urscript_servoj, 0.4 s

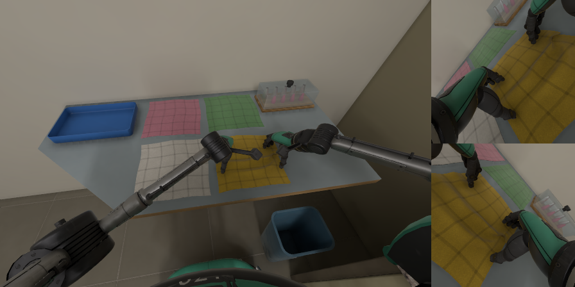R joints 29 72 -52 111 44 -40 35, 459 -291 17, 1 0 -100, 97 24 1, 85, tips 16 -3 124, 21 97 126, 4 97 125, -13 98 122, -28 97 106. L joints 38 6 -61 89 7 -72 44, 469 -108 16, 2 -1 -100, -94 35 -2, 83, tips 15 3 124, 21 -94 128, 4 -97 125, -12 -98 122, -28 -98 106. Torso joints 306. Base. Head -9 46. Camera 107 -12 539, 64 -10 -76, -15 -99 1
servoj([0.5143, 1.2651, -0.9104, 1.9410, 0.7669, -0.6984, 0.6040]) # right
rq_move(29) # right
set_thumb([0.016, -0.003, 0.124]) # right
set_index([0.021, 0.097, 0.126]) # right
set_middle([0.004, 0.097, 0.125]) # right
set_ring([-0.013, 0.098, 0.122]) # right
set_little([-0.028, 0.097, 0.106]) # right
servoj([0.6656, 0.1047, -1.0710, 1.5542, 0.1295, -1.2566, 0.7656]) # left
rq_move(34) # left
set_thumb([0.015, 0.003, 0.124]) # left
set_index([0.021, -0.094, 0.128]) # left
set_middle([0.004, -0.097, 0.125]) # left
set_ring([-0.012, -0.098, 0.122]) # left
set_little([-0.028, -0.098, 0.106]) # left
set_torso([0.306])
set_base([0.000, 0.000, 0.0000])
set_head([-0.1500, 0.8006])

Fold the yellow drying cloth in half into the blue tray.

servoj([0.5106, 1.2569, -0.9134, 1.9290, 0.7605, -0.6914, 0.6020]) # right
rq_move(30) # right
set_thumb([0.015, -0.003, 0.124]) # right
set_index([0.021, 0.097, 0.125]) # right
set_ring([-0.013, 0.097, 0.122]) # right
servoj([0.6634, 0.1025, -1.0725, 1.5407, 0.1273, -1.2437, 0.7654]) # left
rq_move(31) # left
set_thumb([0.014, 0.003, 0.124]) # left
set_index([0.021, -0.100, 0.126]) # left
set_little([-0.028, -0.098, 0.105]) # left
set_head([-0.1526, 0.8008])
